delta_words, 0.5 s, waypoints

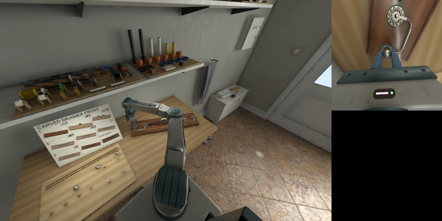R -272 714 623, 0 100 -1, 51 -1 -86, 24. Base. Camera 772, 0 67 75, 100 0 0

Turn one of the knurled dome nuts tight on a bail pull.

R up 1 cw 32 close 14
